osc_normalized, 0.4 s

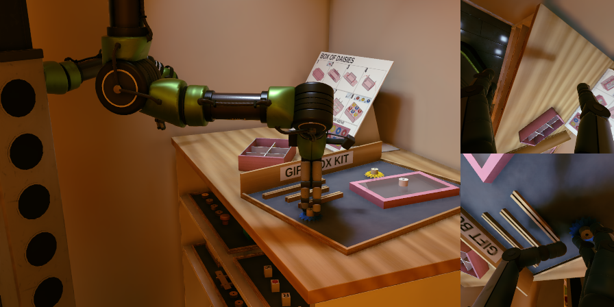R 327 -446 50, 26 13 -96, -86 -42 -29, 31, tips 0 27 115, 12 86 140, -12 65 147. L 573 130 109, 33 -17 -93, 88 -29 37, 126, tips 0 75 146, 12 -74 147, -12 -74 147. Base. Camera -574 -872 413, 78 55 -28, 57 -82 -3

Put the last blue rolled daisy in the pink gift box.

[-0.001, 0.000, 0.078, 0.000, 0.000, 0.000, 0.51, 0.000, 0.000, 0.000, 0.000, 0.009, -0.002, 0.000, 0.000, 0.000, 0.000, 0.000, 0.000, 0.000, 0.000, 0.000, -1.00, 0.000, 0.000, 0.000, 0.000, 0.000, 0.000, 0.000, 0.000, 0.000, 0.000, 0.000, 0.000]
